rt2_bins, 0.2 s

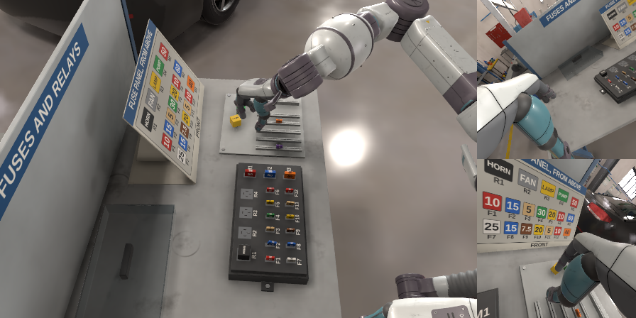R 722 -391 105, 4 -2 -100, 73 -69 4, 23, tips 22 28 153, 22 89 155, 8 54 93. L 501 247 288, 0 0 -100, -100 0 0, 119, tips 22 14 152, 30 -130 154, 6 -130 154. Camera 740 411 905, 1 -63 -77, -100 -4 1

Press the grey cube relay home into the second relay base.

0 127 92 128 128 127 77 206 128 128 128 128 128 128 128 128 128 128 128 128 128 128 128 0 128 128 128 128 128 128 128 128 128
